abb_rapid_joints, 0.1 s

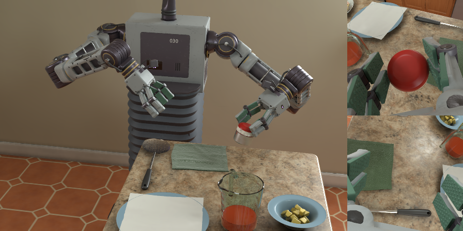R joints 79 21 -58 82 95 -76 153, 635 88 243, 8 70 -71, 99 -11 1, 100. L joints 24 55 4 101 -84 79 -29, 615 371 193, 50 -67 -55, -75 -65 12, 61. Torso joints 329. Camera 2172 349 916, -90 -13 -41, -16 99 2
T_ROB_R: MoveAbsJ [79.1,20.6,-57.6,82.0,94.9,-75.5,152.9], vmax, fine, tool0;
T_ROB_R: g_MoveTo 100.2;
T_ROB_L: MoveAbsJ [23.9,54.7,4.1,101.3,-83.9,78.8,-29.0], vmax, fine, tool0;
T_ROB_L: g_MoveTo 61.0;
Set_torso [329.2];

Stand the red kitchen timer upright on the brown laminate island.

T_ROB_R: MoveAbsJ [79.0,20.6,-57.6,82.0,94.9,-75.5,152.8], vmax, fine, tool0;
T_ROB_L: MoveAbsJ [17.7,58.3,7.8,103.4,-88.9,76.9,-24.2], vmax, fine, tool0;
T_ROB_L: g_MoveTo 47.9;
Set_torso [330.1];
